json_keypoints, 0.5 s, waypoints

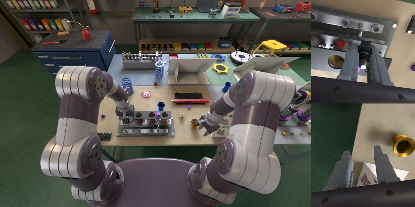R 327 -289 937, 0 0 -100, 91 41 0, 38. L 396 170 957, 0 2 -100, -1 100 2, 20. Base. Head 0 52. Camera 17 -1 1604, 61 0 -79, 0 -100 0
{"right": {"points": [327.7, -288.7, 1056.8, 300.9, -300.7, 936.9, 353.3, -277.0, 936.6]}, "left": {"points": [396.5, 167.5, 1076.9, 396.0, 189.5, 957.3, 396.5, 150.0, 956.5]}, "base": [0.0, 0.0, 0.000], "head": [-0.001, 0.908]}

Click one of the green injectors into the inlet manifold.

{"right": {"points": [327.9, -289.3, 1056.6, 301.1, -301.2, 936.7, 353.5, -277.5, 936.4]}, "left": {"points": [401.8, 115.3, 1007.9, 401.6, 125.9, 887.9, 401.8, 105.5, 887.9]}, "head": [0.001, 0.908]}
